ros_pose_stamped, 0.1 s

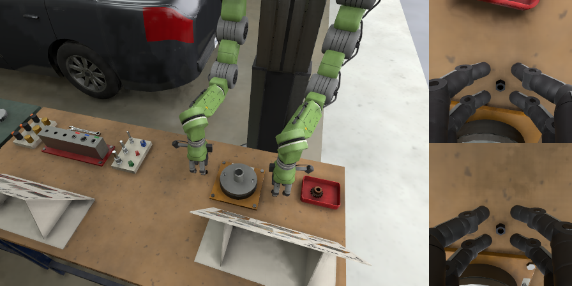R 510 -224 38, 0 0 -100, -99 -15 0, 22, tips 19 -19 146, 18 19 146, -18 19 146, -18 -19 147. L 526 81 38, 0 0 -100, 99 16 0, 22, tips 18 19 147, 18 -19 147, -18 -19 147, -18 19 147. Base. Camera 1067 32 885, -61 -21 -76, -28 96 -4
right_pose: {position: {x: 0.5104, y: -0.2240, z: 0.0384}, orientation: {x: 0.758, y: -0.652, z: 0.001, w: 0.000}}
right_gripper: {position: 0.0219}
right_thumb: {thumb_x: 0.0185, thumb_y: -0.0191, thumb_z: 0.1463}
right_index: {index_x: 0.0184, index_y: 0.0189, index_z: 0.1464}
right_middle: {middle_x: -0.0184, middle_y: 0.0187, middle_z: 0.1464}
right_ring: {ring_x: -0.0184, ring_y: -0.0186, ring_z: 0.1467}
left_pose: {position: {x: 0.5258, y: 0.0806, z: 0.0377}, orientation: {x: -0.648, y: -0.762, z: 0.002, w: 0.002}}
left_gripper: {position: 0.0217}
left_thumb: {thumb_x: 0.0184, thumb_y: 0.0187, thumb_z: 0.1469}
left_index: {index_x: 0.0184, index_y: -0.0190, index_z: 0.1466}
left_middle: {middle_x: -0.0184, middle_y: -0.0190, middle_z: 0.1466}
left_ring: {ring_x: -0.0184, ring_y: 0.0188, ring_z: 0.1468}
base: {forward: 0.0000, left: 0.0000, turn_left: 0.000}

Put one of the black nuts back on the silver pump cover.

right_pose: {position: {x: 0.5114, y: -0.2234, z: 0.0316}, orientation: {x: 0.761, y: -0.649, z: 0.000, w: 0.000}}
right_gripper: {position: 0.0217}
right_thumb: {thumb_x: 0.0186, thumb_y: -0.0192, thumb_z: 0.1463}
right_index: {index_x: 0.0184, index_y: 0.0185, index_z: 0.1465}
right_middle: {middle_x: -0.0184, middle_y: 0.0182, middle_z: 0.1459}
right_ring: {ring_x: -0.0184, ring_y: -0.0183, ring_z: 0.1460}
left_pose: {position: {x: 0.5257, y: 0.0803, z: 0.0311}, orientation: {x: -0.648, y: -0.762, z: 0.002, w: 0.002}}
left_gripper: {position: 0.0221}
left_index: {index_x: 0.0184, index_y: -0.0189, index_z: 0.1466}
left_middle: {middle_x: -0.0184, middle_y: -0.0189, middle_z: 0.1467}
left_ring: {ring_x: -0.0184, ring_y: 0.0187, ring_z: 0.1469}
base: {forward: 0.0000, left: -0.0001, turn_left: 0.000}
